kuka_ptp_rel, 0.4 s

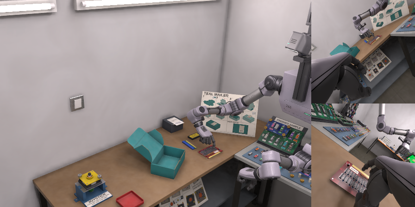R joints 11 41 90 86 -105 -89, 398 -390 45, -2 11 -99, -17 98 12, 43, tips 16 13 111, 25 99 125, 5 44 74, -11 40 66, -27 38 60. L joints 34 -4 84 46 -107 -68, 557 97 117, 1 -17 -99, -3 98 -17, 22, tips 15 -21 124, 23 -72 125, 5 -44 74, -11 -40 66, -27 -38 59. Torso joints 539. Base. Camera 1616 936 1119, -48 -78 -40, -86 51 2

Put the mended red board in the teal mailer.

R: PTP_REL {A1 0.27, A2 -1.06, A3 -1.51, A4 -1.33, A5 -0.40, A6 -1.71}
R: GRIP(47.0)
R: SET_index({index_x 0.7, index_y 7.9, index_z -1.1})
L: GRIP(21.4)
